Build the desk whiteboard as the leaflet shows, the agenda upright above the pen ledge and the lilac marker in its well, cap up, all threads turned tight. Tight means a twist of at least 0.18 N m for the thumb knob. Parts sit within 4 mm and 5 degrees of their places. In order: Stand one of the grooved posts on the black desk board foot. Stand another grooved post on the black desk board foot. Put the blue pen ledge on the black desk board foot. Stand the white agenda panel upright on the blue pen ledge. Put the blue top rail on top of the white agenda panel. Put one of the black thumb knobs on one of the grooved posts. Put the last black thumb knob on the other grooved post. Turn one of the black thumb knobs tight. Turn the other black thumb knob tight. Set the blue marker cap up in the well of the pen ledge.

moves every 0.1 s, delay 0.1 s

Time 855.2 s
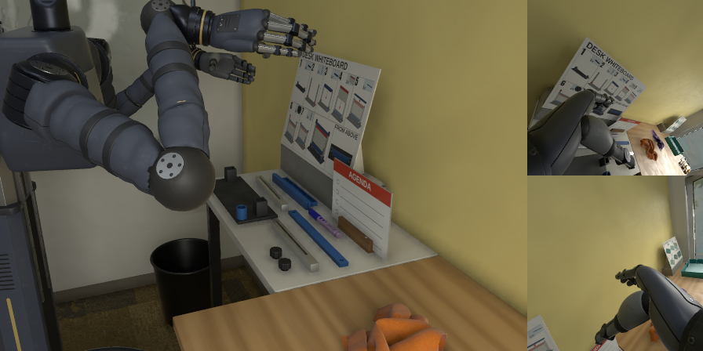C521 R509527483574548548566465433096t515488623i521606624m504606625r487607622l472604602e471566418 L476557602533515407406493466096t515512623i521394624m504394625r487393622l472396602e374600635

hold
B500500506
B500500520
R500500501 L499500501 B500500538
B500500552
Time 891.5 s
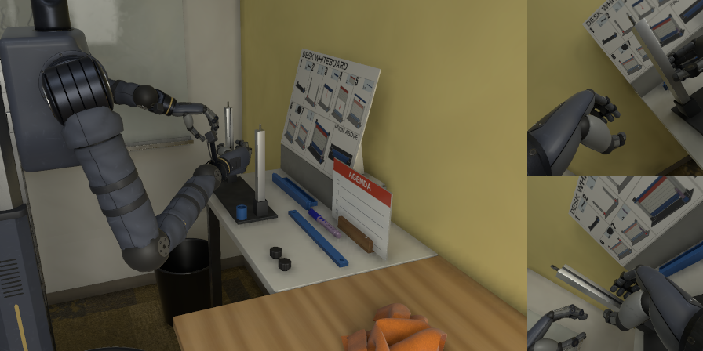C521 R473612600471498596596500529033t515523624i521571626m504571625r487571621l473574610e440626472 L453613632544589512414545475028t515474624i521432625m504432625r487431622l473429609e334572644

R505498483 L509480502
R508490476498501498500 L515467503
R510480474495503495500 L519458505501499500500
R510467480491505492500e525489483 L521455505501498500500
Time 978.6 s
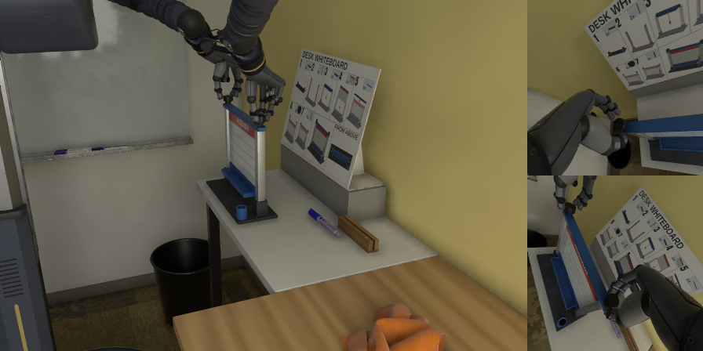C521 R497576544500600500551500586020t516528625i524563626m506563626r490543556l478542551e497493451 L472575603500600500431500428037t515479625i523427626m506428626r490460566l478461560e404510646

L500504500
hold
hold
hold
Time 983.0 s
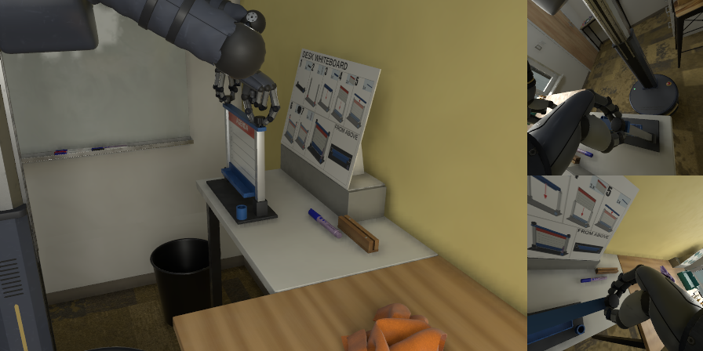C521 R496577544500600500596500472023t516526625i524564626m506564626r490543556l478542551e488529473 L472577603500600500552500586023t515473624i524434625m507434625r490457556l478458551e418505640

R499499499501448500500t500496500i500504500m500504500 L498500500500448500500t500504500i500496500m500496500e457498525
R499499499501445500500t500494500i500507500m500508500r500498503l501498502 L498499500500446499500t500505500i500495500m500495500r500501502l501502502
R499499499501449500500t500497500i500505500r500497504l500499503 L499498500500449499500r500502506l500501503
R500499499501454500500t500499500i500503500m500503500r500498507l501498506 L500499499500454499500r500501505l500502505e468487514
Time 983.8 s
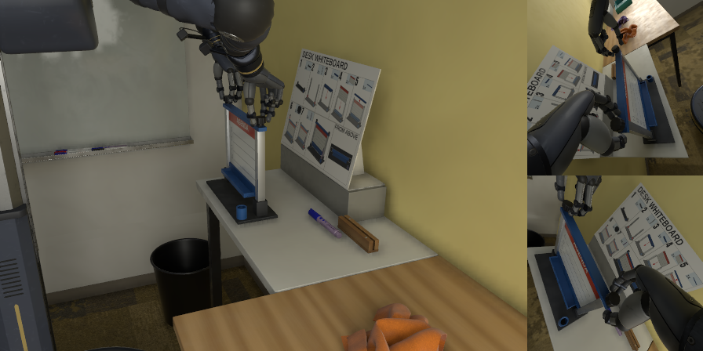C521 R496577543500600499549501587035t516521625i523572626m506572625r490540564l478540557e492509444 L472577603499600500429499570035t515478624i524428625m507428625r490459562l478461557e392497653

R500499500501475500500r500500502e505478500 L499500499500475500500r500500502l500500502
R501500500501474501500l501500501e508471507 L499499498500474500500r500500502
R501500500500474501500 L500499499500474500500l500500501
R502499500500474500500 L501500501500473500500r500501501
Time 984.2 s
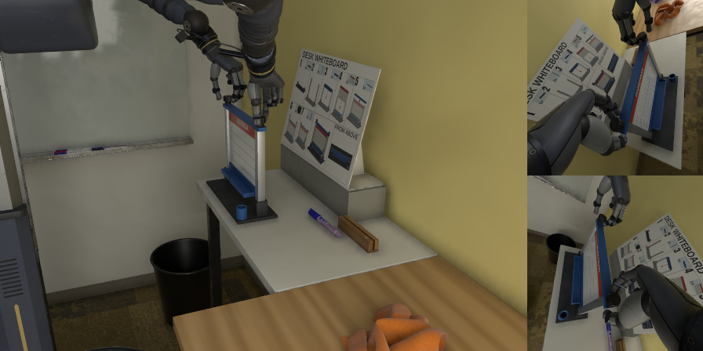C521 R496577543500600500511500599035t516521625i523572626m506572625r490540566l479540559e494500445 L471576603499600500408499539035t515478624i524428625m507428625r490459565l478461559e390495654

R501500500500473500500l500499501 L501500501500473499500
R500500501500471500500e501512508 L500500500501471499500
R500500500500468500500e498526506 L500500499500468500500
R500500499500466500500e497533511 L501500499500466500500
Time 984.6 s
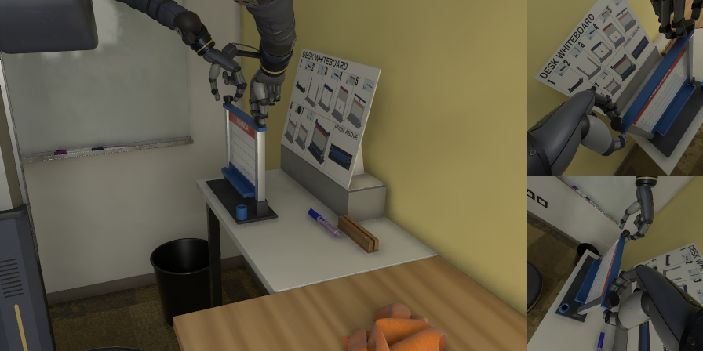C521 R497577544500600499470501595035t516522625i523572626m506572625r490540566l479539560e496497449 L471577603499600500400499496035t515478624i524428625m507428625r490460566l478461559e388503653

R500500500500460500500 L501500499501460500500
R500500500500452500500 L500501499501452500500e534520483
R500500501500446500500 L501501500500447500500
R501500502500445500500 L501501500500446500500
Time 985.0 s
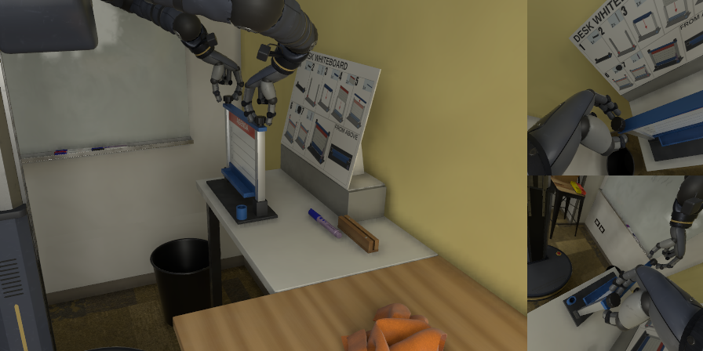C521 R496576543500600500418500557035t516522625i523572626m506572625r490540566l479539560e496508458 L472576603500600500423500436035t515478624i524428625m507428625r490460566l478461559e398511648

R500500502499445500500 L500501499501460501500e530517478
R500500501499445499500e500492553 L499500498501482502500
R500499500499460499500
R500499500499482499500
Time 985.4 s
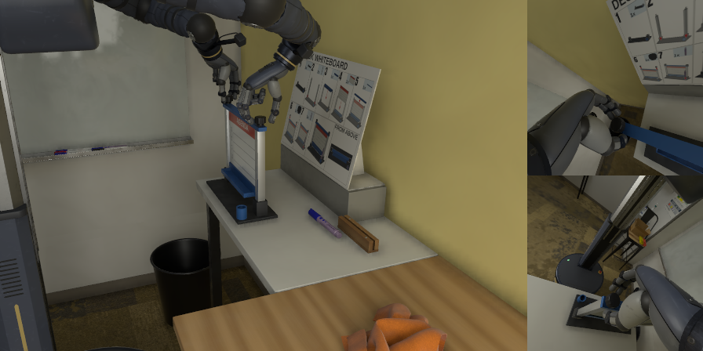C521 R497577544499600501402499480035t516522625i523572626m506572625r490540566l479539560e496508480 L472576603500600500461500408035t515478624i524428625m507428625r490460566l478461559e409518640

hold
hold
hold
hold
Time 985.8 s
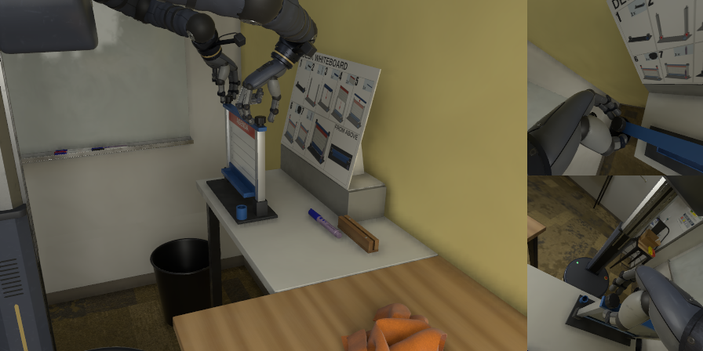C521 R497576544500600500404500472035t516522625i523572626m506572625r490540566l479539560e496507484 L472576603499600500460500408035t515478624i524428625m507428625r490460566l478461559e410518640

Rt499505500i500494500m500495500 Lt500495500i500505500m499506500
Rt499509500i500491500m500492500 L499500501500501499500t500491500i500509500m499509500
R499499500500501500500t500505499i500497499m500498499r500500499l500501499 Lt500495499i500502499m500503499
R500500500500505500500t500502500i500497500m500498500r499500500l500501500 L500500500500505500500t500499500i500503500m500503500
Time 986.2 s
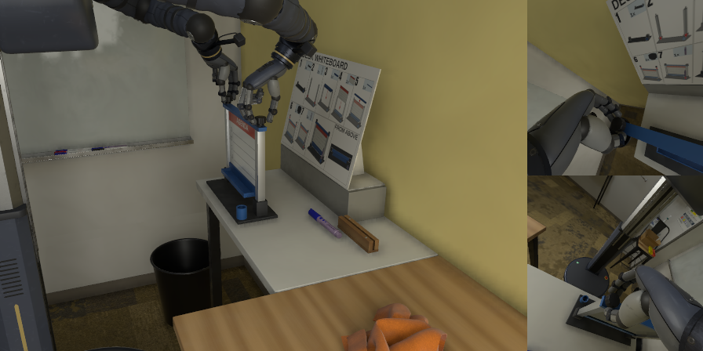C521 R497577544500600500404500472024t515527625i523565626m506566625r490540566l479539560e496507484 L472576603500600500460500409024t515473624i524434626m506434626r490460566l478461559e409518640

R500500499500524500500t500503499i500497499r500500499e502499479 L500500500500524501500t500499500
R500500499500545500500t501509498i500494499m500495499r500500498l501500499 L500500500500544500500t500493499i499505500m500505499r500500499l501500499
R500500499500554500500t502513497i499493498m500494498r500500497l501500497e501502450 L499499500499553500500t501487497i499507498m500506497r500500497l501500497
R499500498500555500500t502514496i499493498m499493497r500500497 L498499499499555500500t501486496i499507498m500506497
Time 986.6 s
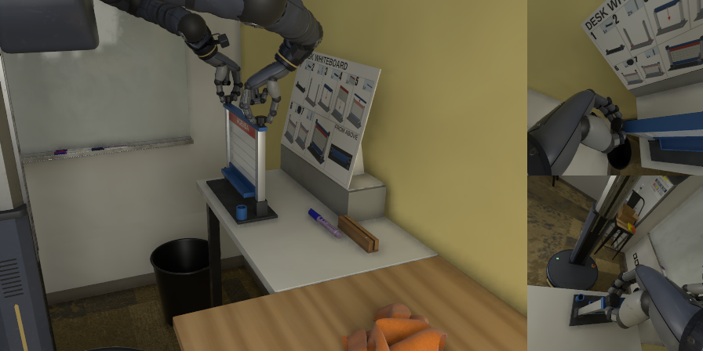C521 R497577544500600499402500518021t514528624i524564625m507565625r490540565l479539559e497507475 L472577603499600500424500435021t516472624i524435626m506436625r490460565l479461559e403513645

R499500499501554500500m499494498r500500497l501500497e495497448 L498500500499555500500t500486496i499508498m500507498r500500497l501500497e466474518
R500500499501552500500i499493498r500500497 L499500500499553500500r500500497e479468513
R500499499501544500500m500494498r500500497l500500498 L500499500499544499500l500500498
R500500500501534500500r500501497l500500498e499480480 L500499500499534499500r500500497l500500498
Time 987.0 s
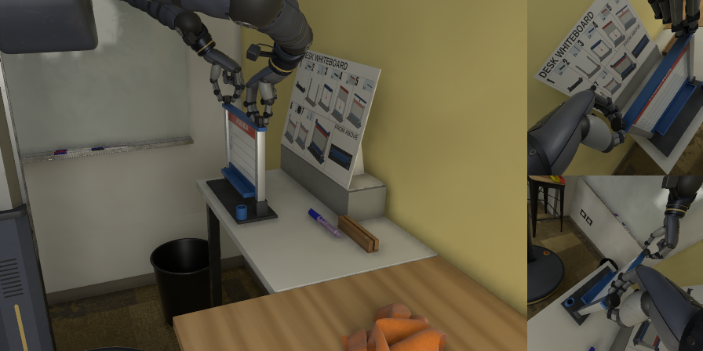C521 R496577543500600499443501582020t514530624i524564625m506565625r490540561l479540555e496506455 L471577603499600501400499509020t516471624i524435625m506436625r490460561l479460555e390502653

R500500500501529500500e503469491 L500500501499529500500
R500499500500528500500t503513497r500501498l500501498 L500500501499527500500r500499497l500499498
R500500500500527500500 L500500501500526500500
R499500500500525500500e501486499 L501500501500525500500
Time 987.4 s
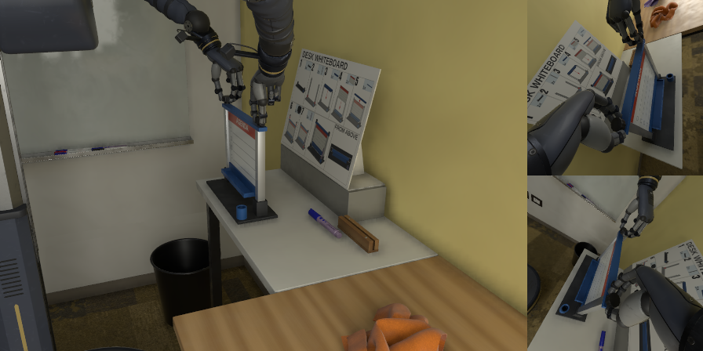C521 R496577544500600499484501599020t515529624i524564625m506565625r490541558l479540553e496496449 L471577603499600500414499551020t516471624i524436626m506436625r490460558l479460553e391493654

R499500499500524500500r500501498l500501499 L501499500500524500500r499499499l500499499e502508499
R499500500500524500500 L500500500500524500500e498521499
R499500500500528500500 L499500500500527500500e500527497
R500500500500535500500r499501499l500501499 L499500500500535500500r500498499e509529493
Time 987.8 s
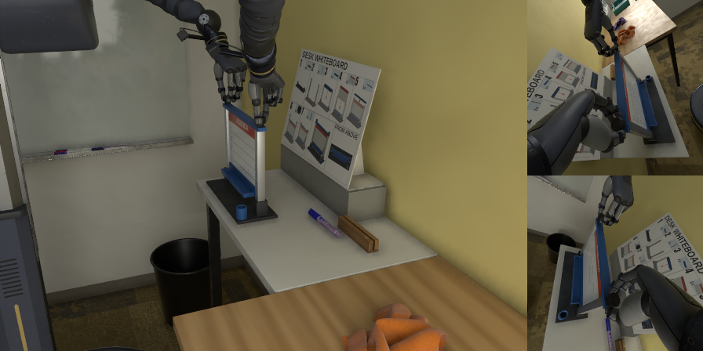C521 R496577543500600499521501598020t515529624i524564625m506565625r490542556l478541552e495495447 L472577604500600501438499579020t516471624i524436626m506436625r490459557l478459552e393495653

R500500500500541499500 L500500500499541500500
R501500500500547499500 L501500500500546501500
R501500501500552500500e500530529 L501500500500552500500
R500500501500555500500 L501500500500555500500
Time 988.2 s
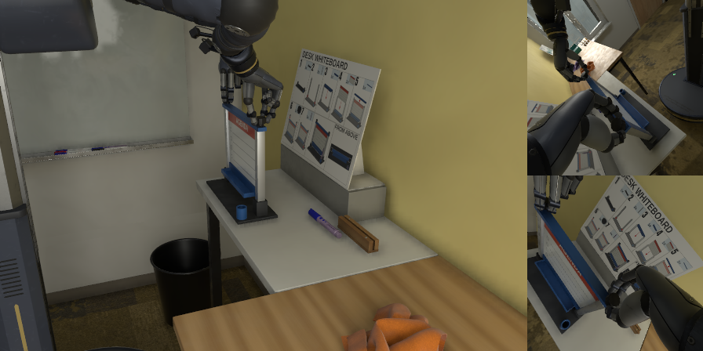C521 R496577543499600500576500565020t515529624i524564625m506565625r489543555l478542551e493508448 L472577603500600500498500600020t516471624i524436626m506436625r490457556l478459551e401505649

R500500501499556499500e499527547 L501500500500553500500e544499475
R499500501499555499500 L500500500501536501500
R499500501499554500500e492525548 L500499500501515501500
R498500500499537500500 L499500501501503500500
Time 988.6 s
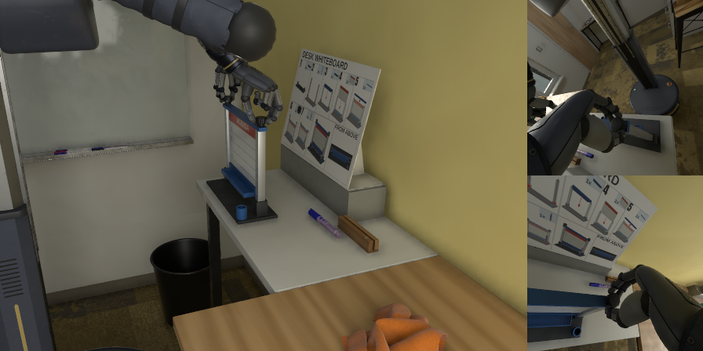C521 R496577544500600501599500487020t515529624i524564625m506565625r489543555l478542551e492520466 L472577603499600499558501582020t516471624i524436626m506436625r490457556l478459551e417505639

R497500500498514500500 L499500501
hold
R500500499
hold
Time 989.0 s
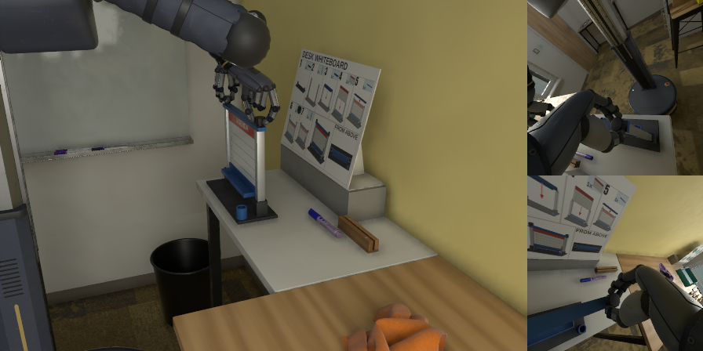C521 R496577544500600500594500465020t515529624i524564625m506565625r489543555l478542551e491524475 L472577603500600500558500581020t516471624i524436626m506436626r490457556l478459551e418505639

hold
hold
R499499500500499500500t501508498i499495499m500496499 L499499500500498500500t499492498i499504499m500504499
R500499500500493500500t500501500i500499500m500499500 L500499500500493500500t500499500i500501500m500501500
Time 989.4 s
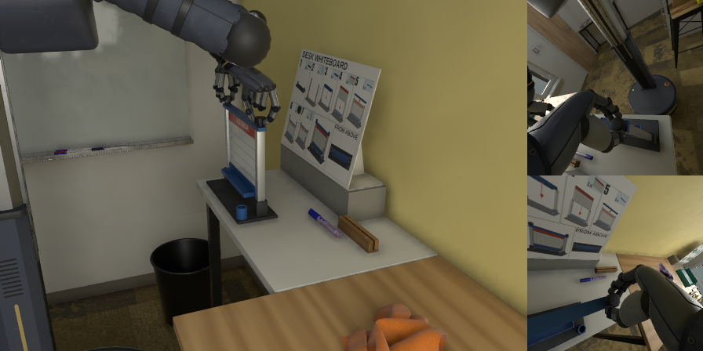C521 R496577544500600500594500466020t515529624i524564625m506565625r489543555l478542551e491524475 L472577603500600500558500582020t515471624i524436626m506436626r490457556l478459551e418505639

R500500499500474500500t500499500i500501500m500501500 L500499500501475500500t500501500i500499500m500499500
R500500499500455500500t500498500i500502500m500503500e509478463 L499500500501456500500t501502500i500497500m500498500e465499521
R499499499500447500500t500497500i500504500m500504500 L498500500500447499500t501503500i500496500m500497500
R499499499501446500500t499495500i500506500m500506500r500499502l500499501e503473453 L498499500500446499500t501506500i500494500m500493499r500501501l500501501e455494523
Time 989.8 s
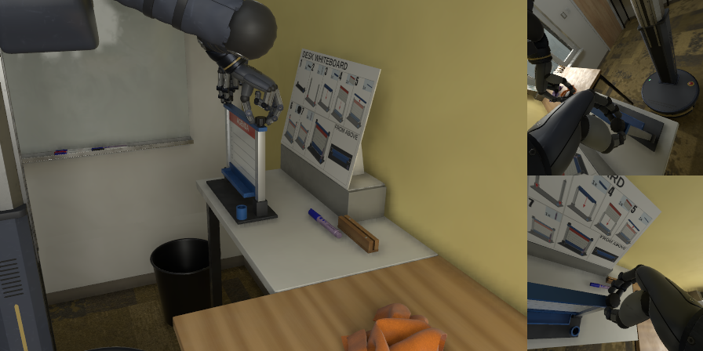C521 R496577544500600499599500512025t515527624i524566625m506567625r489543555l478542551e493519466 L472577603499600501515499599025t515474624i524433626m506434626r490457556l478459551e410505644

R499499499501450500500t500495500m500503500l501498505 L499499500500449499500t500504500r500502504l500501504
R500499499500454501500t500497500m500502500r500499506l500499503 L500499500500453499500l500501503e471485513
R501499499501459501500i499501500r500499504l501498505 L500500500499460499500m500499500r500501507l501502503
R501500499501467501500r501497504l500500503 L500500500499468499500l501502503
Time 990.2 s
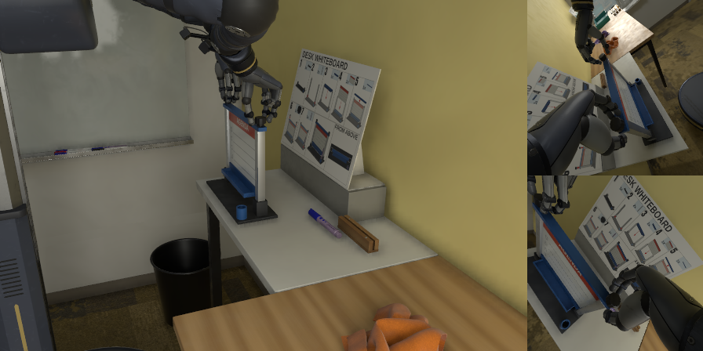C521 R496577544500600499565501576034t515522624i524571625m506572625r490541560l478541554e494508449 L472576604499600501444498583035t515478624i524428626m506427625r490459560l478460555e394501652

R500500500501472500500r500499505e502480494 L499500499500473499500m500501500r500500504l501501503e493487504
R500500501501474500500r500501504l501500502e505474500 L499499499500474500500r500500502
R501499500500475501500r500501503l501500501 L500499499499475500500l500500502
R501499500500476501500l500500501 L500500499500476500500r500500501e495504501
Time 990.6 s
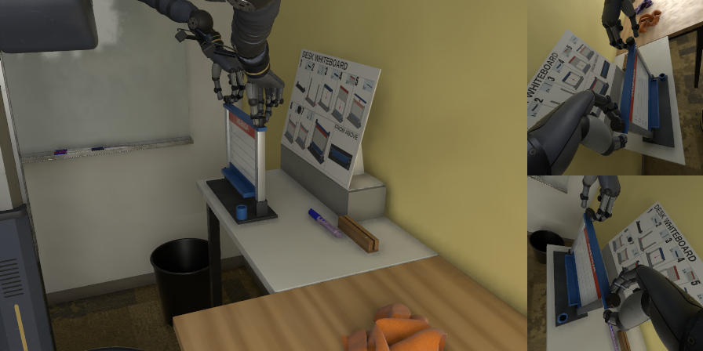C521 R496577543500600500527500596035t515522624i523572625m506572625r490540565l478540558e495499446 L472576603499600500415499553035t515478624i524428626m506428625r490460565l479461558e390496654

R500500500500477500500l500499501 L500500500500477500500
R501500499500478500500 L500500500500477499500l500499501
R501499500500479500500 L500500500500477500500
R501499501500476500500e499518499 L500500500500476500500
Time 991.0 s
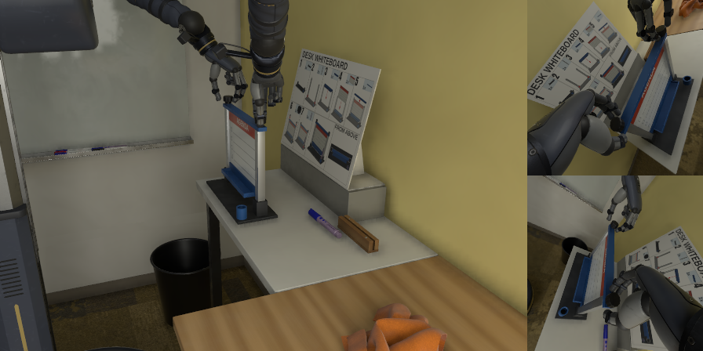C521 R497577544501600500490500599035t515522624i523572625m506572625r490540566l478539559e497488452 L472577603499600500401499516035t515478624i524428626m506428625r490460566l478461560e387501654

R499501500500471500500e496537495 L501500499501472500500
R500501499500468501500e496540502 L501499499501468500500
R501500499500465501500 L501499499500465500500
R500500500500456500500 L500501499500457500500e528519486
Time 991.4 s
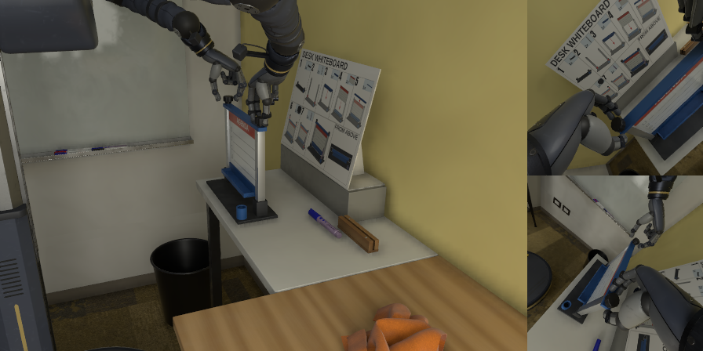C521 R497577543500600499451501587035t515522624i523572625m506572625r490540566l478539559e496500451 L472576603500600500403500476035t515478624i524428626m506428625r490460566l478461560e390506652

R500500502500448500500 L500501500500449500500
R500500502500446500500 L501501501501446500500
R500500501500445500500 L500501499501451501500e537522473
R500500500500445499500 L499500498501471501500
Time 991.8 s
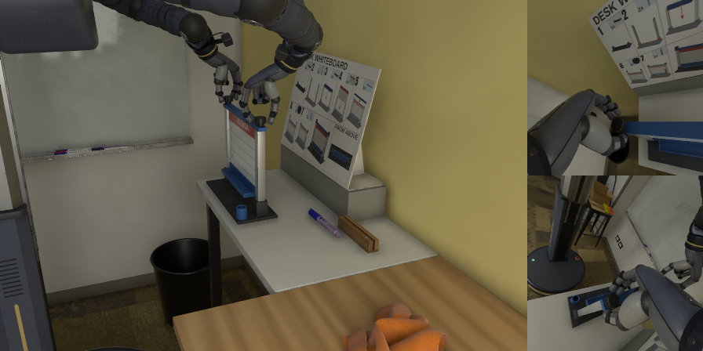C521 R496577544500600501404500529035t515522624i523572625m506572625r490540566l478539559e497506467 L472576603501600500445500416035t515478624i524428626m506428625r490460566l478461560e403516644

R500500500499450499500e497495545
R500500500499470499500 L499500500500499501500
R500499501
hold
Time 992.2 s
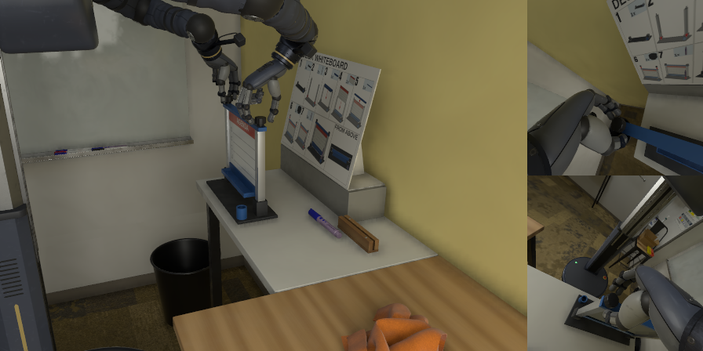C521 R496576544499600501404500472035t515522624i523572625m506572625r490540566l478539559e496505484 L472577603500600500460500408035t515478624i524428626m506428625r490460566l478461560e409519640

hold
hold
Rt500501500i500499500 Lt500499500i500502500
Rt500510500i500491500m500491500 Lt500491500i500511500m500509500
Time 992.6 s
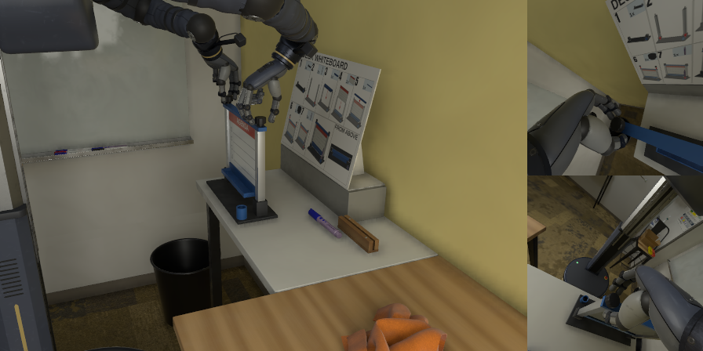C521 R497577544500600500404500472035t515522624i523572625m506572625r490540566l478539559e496505484 L472576603500600500460500408035t515478624i524428626m506428625r490460566l478461560e409519640

Rt500503500i500499500m500499500 Lt500497500i500502500m500501500
R500500500500501500500t500508498i500496499m500497499r500500498l501500499 L499500500500501500500t500492499i499504499m500504499r500500499l501500498
R500500499500505500500t500500499i500499500m500495500r500501500l501500500 L500500499500505500500t501488497i499506498m500505498r500500497
R500500499500524500500t500499500i501500500m500496500r500500501 L500500500500524500500t500490498l501500497
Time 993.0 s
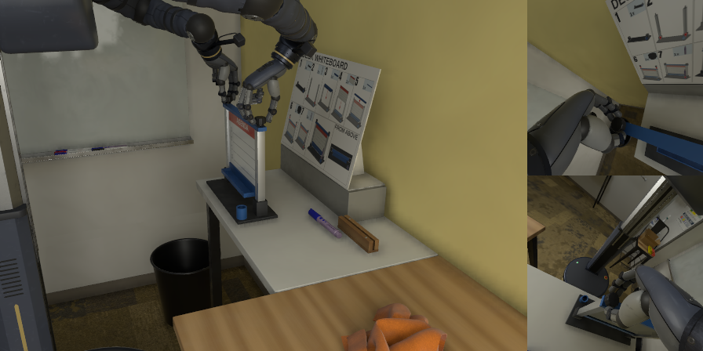C521 R497577544500600500404500473024t515529624i524567625m506568625r490540565l479539559e496505484 L472577603500600500458500409023t515472624i524433625m506433625r490460565l479461559e409519640

R500500499500544500500t500497501i500501500m500499501r500500501l500500501e503501461 L500500500500544500500t500494499i499505499m500503500r500500497
R500500499500554500500t501505499i499498499m500501499r500500499 L498500500500553500500t500492498i499505499m500503500r500500497l501500498
R499499499500555500500t501511498i499494499m500497498r500500497l500500498 L498500500499555500500t500490497i499506498m500503499r500500497l501500498e461474523
R500499498500554500500t501514496i499492498m500494497e496495449 L498500500499555500500t500489497m500504498r500500497l500500498
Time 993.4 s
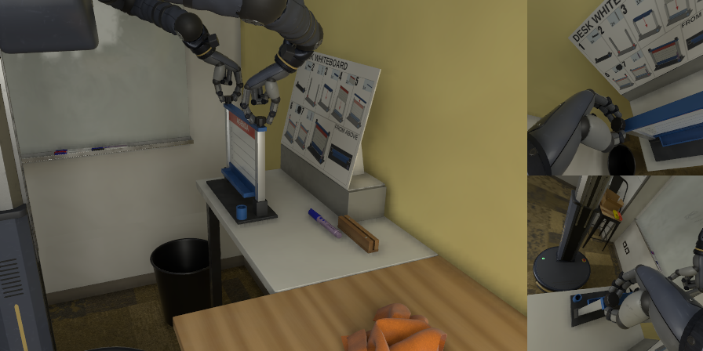C521 R497577544500600499407501537023t515528624i523567625m506566625r490540566l479539559e497506470 L472577603499600501412499453021t516471624i524435625m506435625r490460561l479461556e398512648

R501500499501553500500t502512497r500500497l501500497 L499500500499553500500t500488497i499507498m500505498r500500497l500500498e478470513
R500499500501544500500t503512497i499493498m500493498r500500497l501501497e496486467 L499500500499543500500l500500498
R499499500501534500500m500494498r500500497e499478480 L500500500499533499500r500499498l500499498
R500500500501530500500r500500497l500500498e502470491 L500500501499529500500
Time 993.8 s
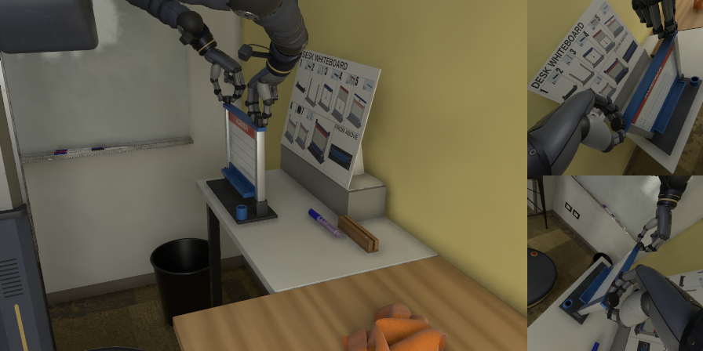C521 R496577544500600499454501589020t514529624i524566625m506564624r490540562l479540555e496502452 L472577603499600501402499522020t516470624i524435625m506435624r490460558l479460553e389500654

R500500500501528499500r500500497l500500498e503467498 L500500501499528500500t500492498i499505499m500503499r500499498l500499499
R500499499500525500500 L500500501499525500500r499499499l500499499
R499499499500523501500t503508498i499495499m500497499r500501498l500501498 L500500501500523500500r499499499
R498500500500522500500 L501500500500522500500r500499499l500499499e503505499
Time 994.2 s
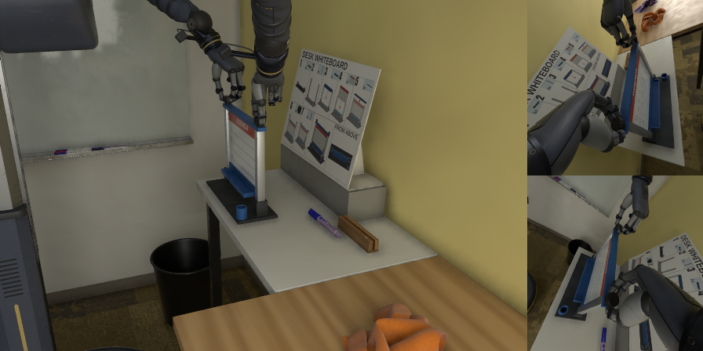C521 R497577543500600499493501600021t514529624i524566625m506564624r491540559l479540553e497490451 L472577603499600500418499558021t516470624i523434625m506435624r490459557l478459552e392492654

R498500500500521500500t503509498r499501498 L500500499500521500500e499517499
R499500500500523500500m500496499r499501499l500501499 L499500499500523500500e499522498
R500500500500530500500t503511497i499494498 L499500500500531500500e507527494
R500500500500539500500t503513496i499493498m500495498r500502499 L500500500500539500500
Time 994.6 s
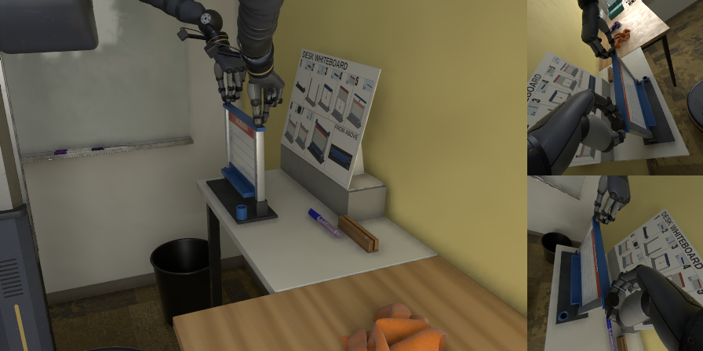C521 R496577543500600499527501596021t515529624i524566625m506564625r490541557l478541552e496493448 L472577603500600501443499582021t516470624i523434625m506435624r490458556l478458551e393498653

R501500500500546499500e497532509 L500501500499545500500
R501500501500551499500t502512497 L501501500500550500500t500490497i500506498m500504499r499499500
R501500502500555500500e502528536 L501501500500554501500t500489496i499507498
R500500502500556500500 L501500500500555501500t500488496i499507498m500505498
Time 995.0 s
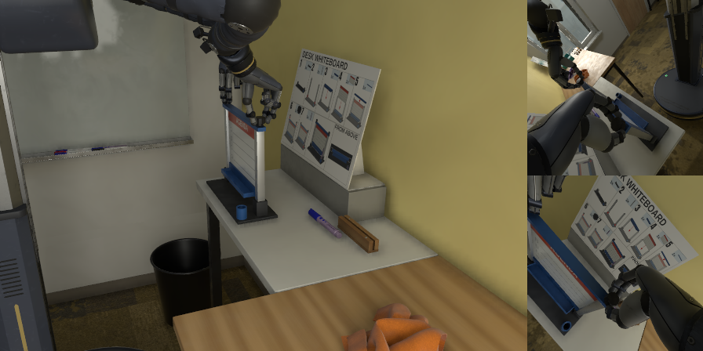C521 R496577543499600500583500555020t515529624i524566625m506564625r490543556l478542551e494507451 L472577603500600500511500599021t516470624i524435625m506435625r490457556l478458551e404505648

R500500501499555499500e498526549 L501500500500544500500
R499500501499555500500 L500500500501523500500
R498500501499545500500
R497499500498523500500 Lt499490498i499506499m500503499
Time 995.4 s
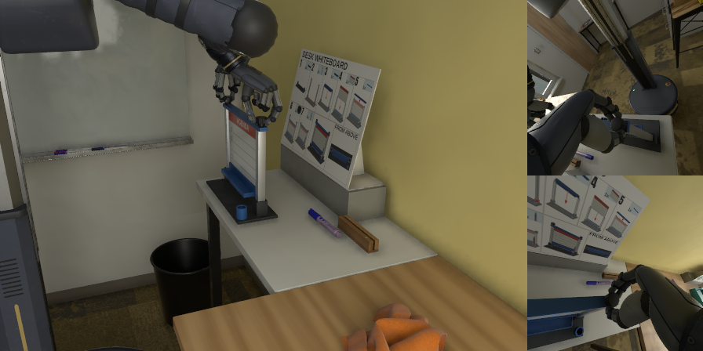C521 R496577544500600502596500470021t514529624i524565625m506564625r490543556l478542551e492521473 L472577603500600499558501581020t516471624i524435625m506435624r490457556l478458551e418506639

Lt499492498i500505499
Rt504508498i499495499m500497499
R500500500 Lt500492498
Rt502505499i500497499m500498499 L500500500500499500500t500496499i499502499m500502499
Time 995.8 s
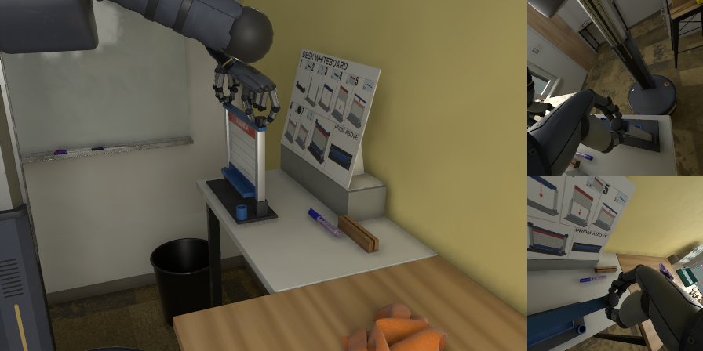C521 R496577544500600500594500465021t515529624i524566625m506564625r490543556l478542551e492522475 L472577603500600500558500581021t515471624i524435625m506435624r490457556l478458551e418506639

R499499500500498500500t499501500i500499500m500499500 L500500501500497500500t500499500i499500500m500501500
R499499500500486500500t499499500i500501500m500501500e505490490 L500500501500487500500t500501500i500499500m500499500
R500500500500466500500t499498500i500502500m500503500 L499500500500467500500t500502500i500497500m500497500
R500500499500451500500t499497500i500503500m500504500 L499500500500451500500t500503500i500496500m500496500e460498524
